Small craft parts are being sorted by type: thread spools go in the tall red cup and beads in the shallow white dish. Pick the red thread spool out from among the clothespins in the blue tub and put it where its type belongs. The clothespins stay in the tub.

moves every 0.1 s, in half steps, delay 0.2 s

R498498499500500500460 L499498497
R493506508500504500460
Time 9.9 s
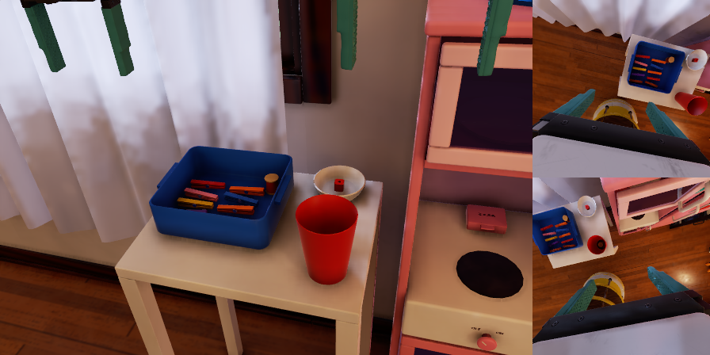C536 R531551354500600500596500470110e479469284 L430570415500600500595500470110e386481341

R486518522501508498460
R475532540503512499500 L496500499
R466542558503516497500
R462550569503518497460
R459554572503520497465
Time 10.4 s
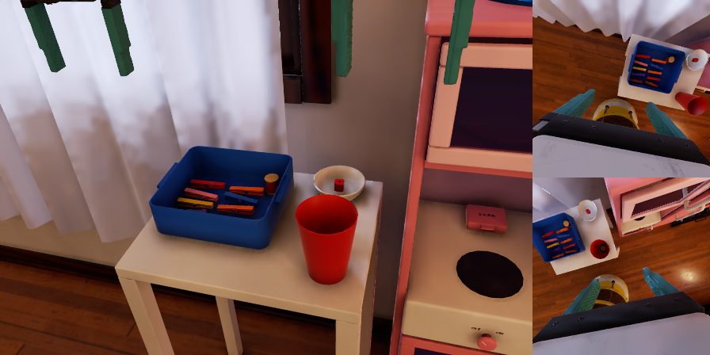C536 R529555359500600500594500465092e479470288 L430570415500600500595500470110e386481341

R460554570505522498500
R459554572505522498500
R461554573505522498500
R461554573504524495500
R461554573504526495500
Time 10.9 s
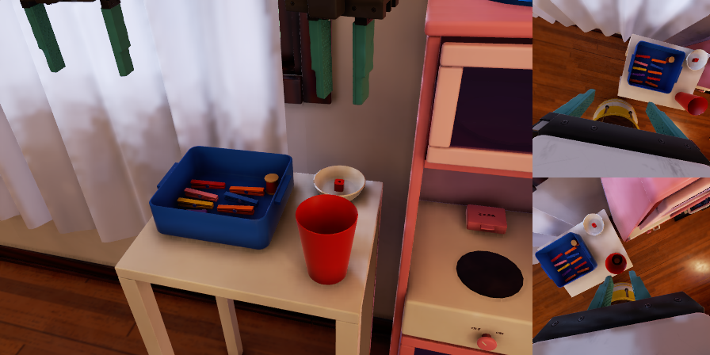C536 R517572382503600503584499445035e478476302 L430570415500600500595500470110e386481341

R459554572505524498500
R460554570505524498500
R462554571506524496500
R461554573506522496500
R461554573505522498500
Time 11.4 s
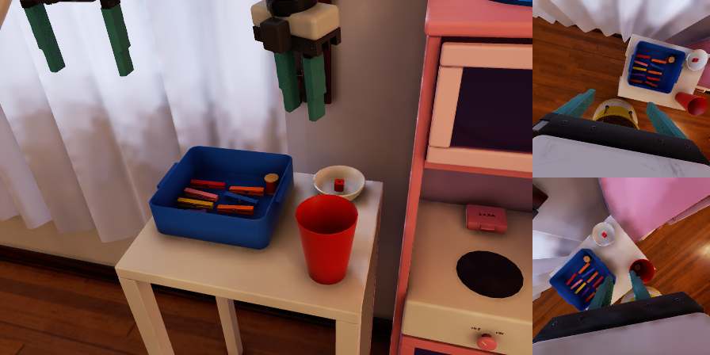C536 R508586400507600504570498429035e474487319 L430570415500600500595500470110e386480341

R462554571503520497500
R462556571503518497500
R462558569505518498500
R465562566505516498500
R473568556503510497500
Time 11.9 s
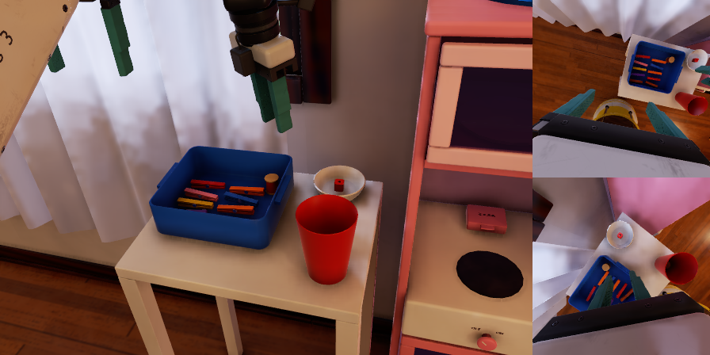C536 R496603423511599505552499415035e467504337 L430570415500600500595500470110e386480341

R482576543
R492568527 L501498498
R500550513502500501500
R501528503
R501510498
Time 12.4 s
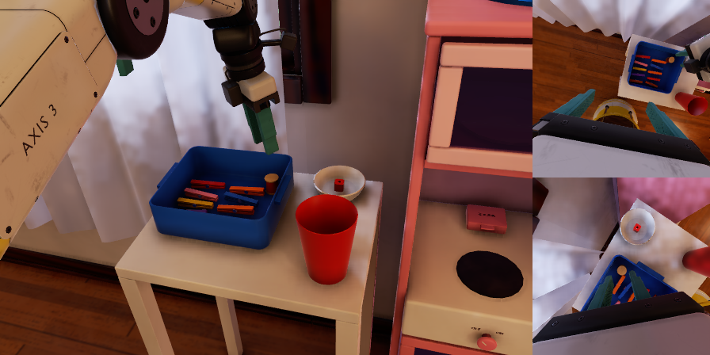C536 R491621435513599506547499412035e463527348 L430570415500600500595500470110e386480341

hold
R499498497
R499498497
hold
L499498497
R499496496
hold
R499496496
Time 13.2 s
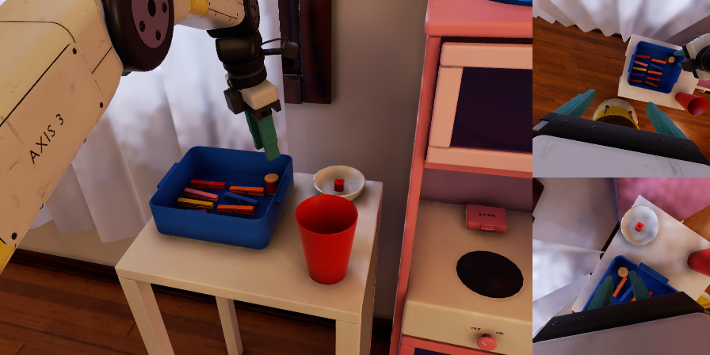C536 R491625436512599506547500412035e463530349 L430570415500600500595500470110e386480341

hold
hold
R498516493
R499536491
R500550494
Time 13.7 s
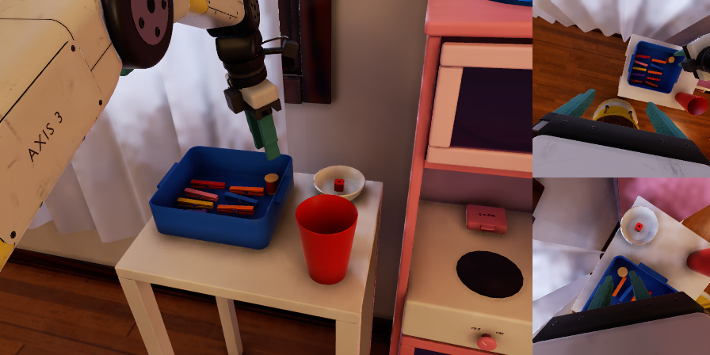C536 R491624435512599506547500412035e463529349 L430570415500600500595500470110e386480341

R501554496
R499548496
R499538496
R499530497
R499524497
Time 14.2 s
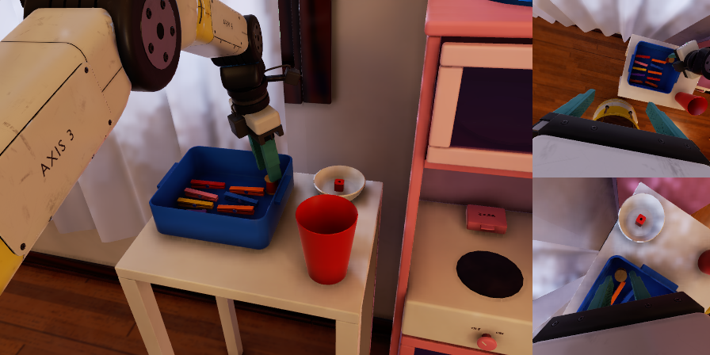C536 R491637434512599506547500412035e463536350 L430570415500600500595500470110e386480341

R499514497
hold
hold
R499498497500500500464
hold
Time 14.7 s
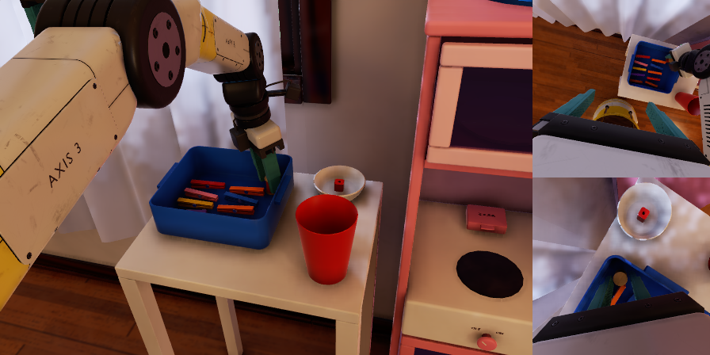C536 R491643434512599506547500412035e463540351 L430570415500600500595500470110e386480341

hold
hold
hold
hold
hold
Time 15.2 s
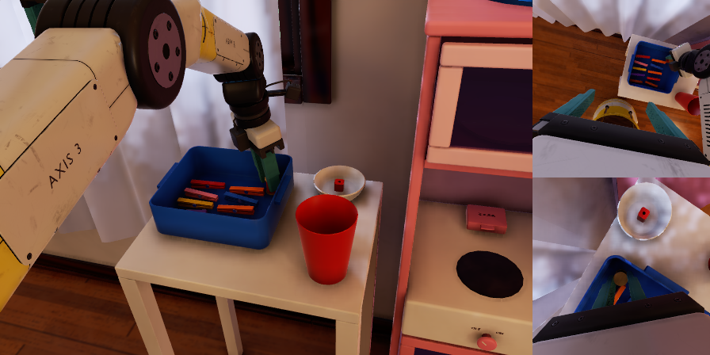C536 R491643434512599506547500412026e463540351 L430570415500600500595500470110e386480341

hold
R499478497
R499458497
R499436497
R499422496
R499406496
R500402494
R503402486499500502500
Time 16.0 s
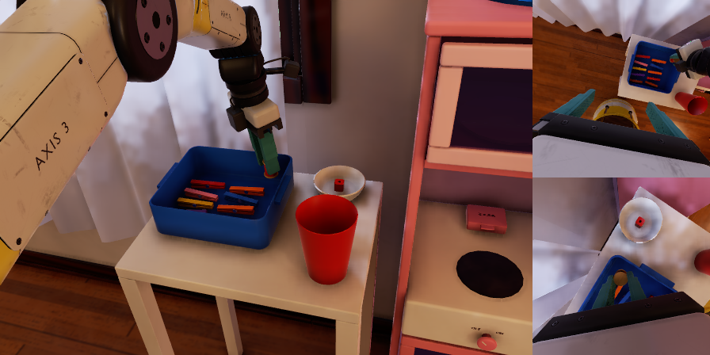C536 R491630435512599507547500412026e463531349 L430570415500600500595500470110e386480341

R508408473
R518430449497500501500
R529454425497500503500
R536478411
R538492407499500504500
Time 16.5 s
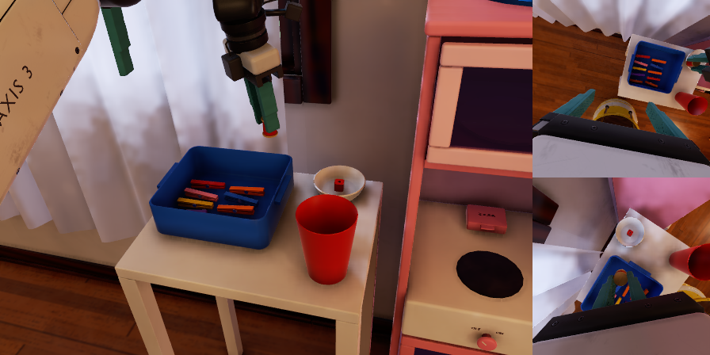C536 R494606428511599506547500412026e464512342 L430570415500600500595500470110e386480341

R538498407
R536498407497500503500
R537498405
R538500407
R536504413497500503500
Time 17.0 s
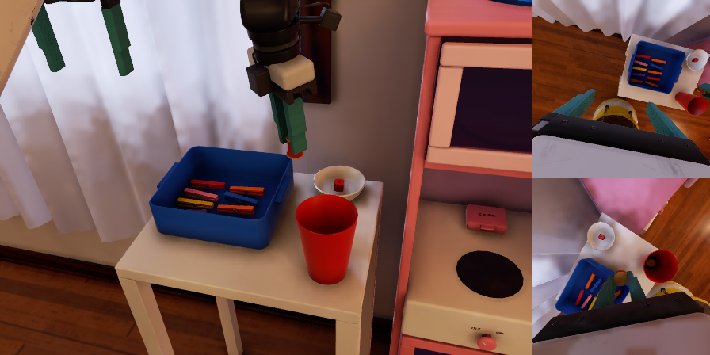C536 R504604404509600505547500412026e471493327 L430570415500600500595500470110e386481341

R530510422
R520520445e525496479
R510524472499502502500e520508497
R504516489
R499504496500500500500
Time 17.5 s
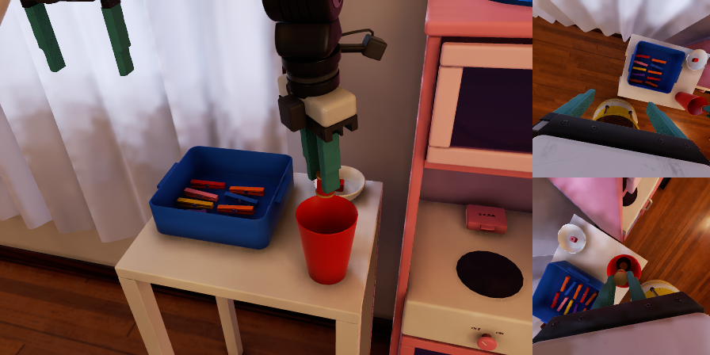C536 R513606383507600503547500412026e477486316 L430570415500600500595500470110e386481341

hold
R499498497
hold
hold
hold
hold
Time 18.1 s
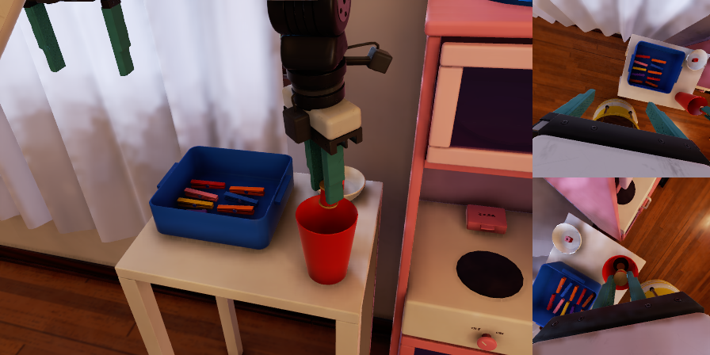C536 R514609381506600503546500411026e478486316 L430570415500600500595500470110e386481341

hold
R496516501
R495538502
R495556502
R497566501
R498570499
R499564497
R499548497
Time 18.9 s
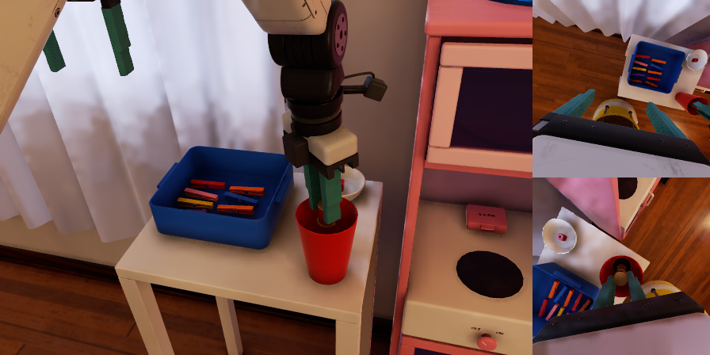C536 R513618382506600503546500411026e480492322 L430570415500600500595500470110e386481341

R498532499
R498524499
R498520499500500500510
R501510498500500500508
hold
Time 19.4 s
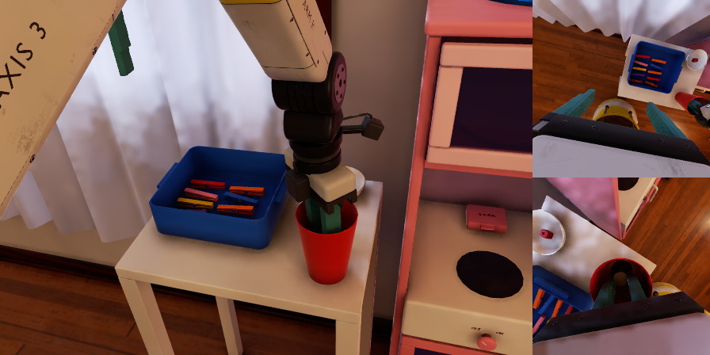C536 R513633382506600503546500411026e482500327 L430570415500600500595500470110e386481341

hold
hold
hold
hold
hold
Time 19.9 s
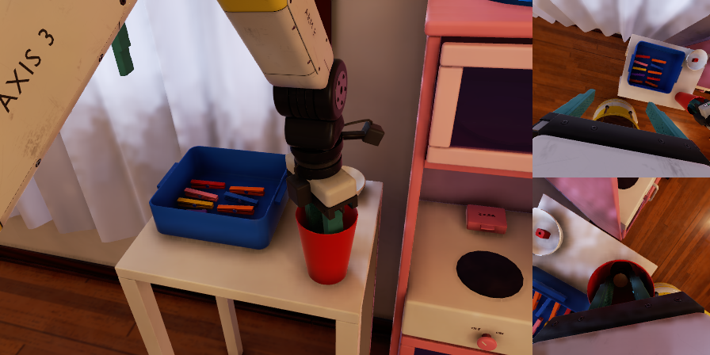C536 R513635382506600503546500411034e482501327 L430570415500600500595500470110e386481341

hold
R498480499
R498462499
R498440499
R499424497500500500540
R497408497500500500540
R496402494500500500540
R490404486500500500540
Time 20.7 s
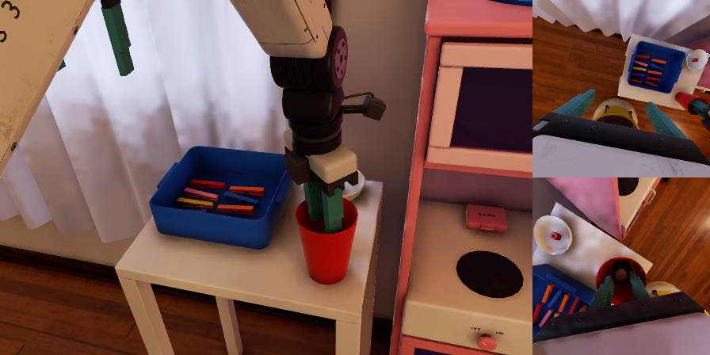C536 R513623382506600503546500411034e480493322 L430570415500600500595500470110e386481341

R485412476500500500525
R485432476
R488456481
R493478489
hold
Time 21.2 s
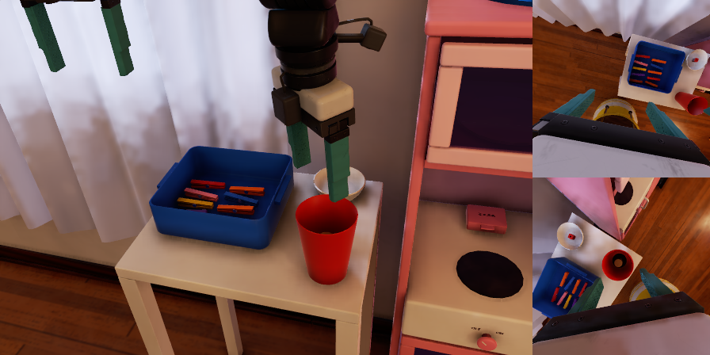C536 R511600378506600504547501411079e474480310 L430570415500600500595500470110e386481341

hold
hold
hold
hold
hold
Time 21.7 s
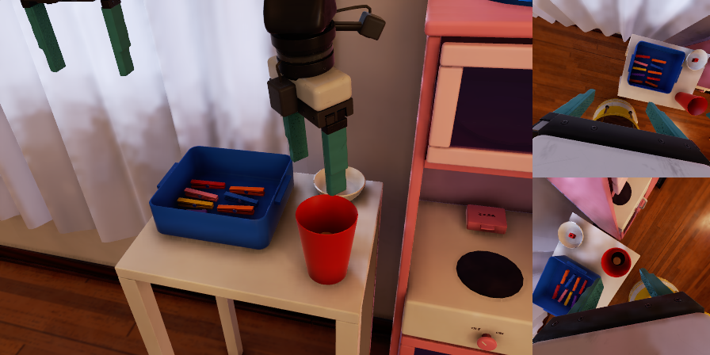C536 R510596377506600503547500411079e474478309 L430570415500600500595500470110e386481341

hold
hold
hold
hold
hold
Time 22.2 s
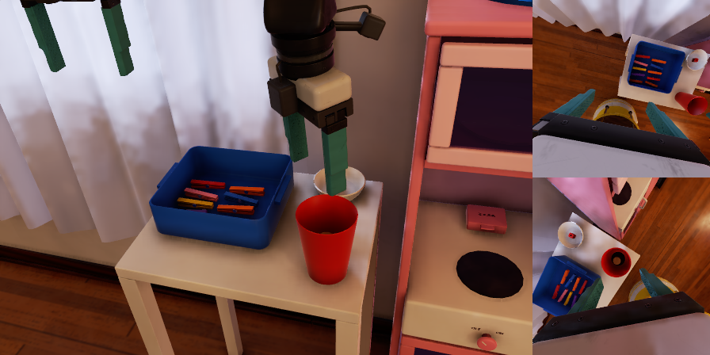C536 R510596377506600503547500411079e474478309 L430570415500600500595500470110e386481341

done
